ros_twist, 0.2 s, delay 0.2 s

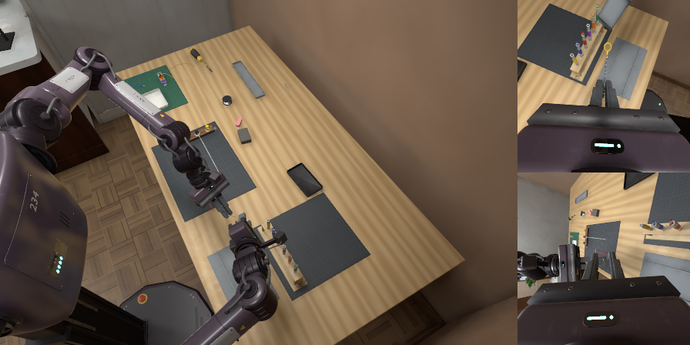R 477 125 1044, 1 85 -53, 39 -50 -78, 20. L 424 191 987, 39 -50 -78, -79 -62 0, 5. Base. Camera 488 -292 1905, 5 55 -83, 99 -16 -5

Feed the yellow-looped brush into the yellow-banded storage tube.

right_twist: {linear: {x: -0.002, y: -0.006, z: -0.002}, angular: {x: 0.00, y: 0.00, z: 0.00}}
right_gripper: {position: 0.020}
left_twist: {linear: {x: 0.002, y: -0.005, z: -0.001}, angular: {x: 0.00, y: 0.00, z: 0.00}}
left_gripper: {position: 0.006}
cmd_vel: {linear: {x: 0.000, y: 0.000}, angular: {z: 0.00}}
